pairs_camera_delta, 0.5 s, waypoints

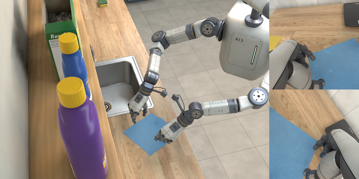R 24 143 1597, 5 72 70, -72 51 -47, 32, tips 15 14 124, 15 79 125, 6 44 74, -10 40 66, -21 39 60. L 127 215 1504, -26 44 86, 74 -49 47, 32, tips 15 -15 124, 15 -79 125, 6 -44 74, -10 -40 66, -21 -39 59. Camera 2183, -5 -72 -70

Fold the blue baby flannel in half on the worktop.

R: position x=+0 y=+27 z=+28 rotation rx=+0.1 ry=+0.8 rz=+0.8 grip=-1 thumb thumb_x=+0 thumb_y=+0 thumb_z=+0 index index_x=+0 index_y=+0 index_z=+0 middle middle_x=+0 middle_y=+0 middle_z=+0 ring ring_x=+0 ring_y=+0 ring_z=+0 little little_x=+0 little_y=+0 little_z=+0 | L: position x=+7 y=+28 z=+31 rotation rx=-0.1 ry=-0.4 rz=-0.4 thumb thumb_x=+0 thumb_y=+0 thumb_z=+0 index index_x=+0 index_y=+0 index_z=+0 middle middle_x=+0 middle_y=+0 middle_z=+0 ring ring_x=+0 ring_y=+0 ring_z=-1 little little_x=+0 little_y=+0 little_z=+0
